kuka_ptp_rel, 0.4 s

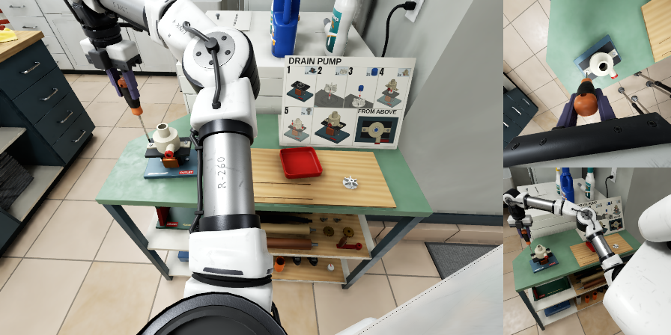R joints 28 116 -97 59 -62 97 74, 861 39 277, -1 2 -100, -68 -74 -1, 31. Torso joints 601. Base. Head -24 48. Camera 242 -32 591, 61 -27 -74, -40 -92 0

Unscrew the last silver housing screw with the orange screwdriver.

PTP_REL {A1 0.38, A2 -0.78, A3 -0.32, A4 1.32, A5 -0.37, A6 -1.19, A7 0.59}
GRIP(21.6)
